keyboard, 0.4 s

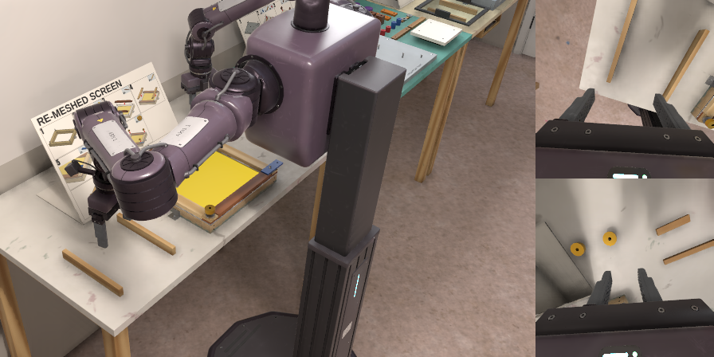R -141 1033 1697, 0 100 0, 83 0 56, 39. L -277 964 1048, 0 100 0, 36 0 93, 90. Base. Camera 1131, 4 61 79, 100 -7 0

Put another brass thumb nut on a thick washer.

R> a42 f14 w23 q18 L> a1
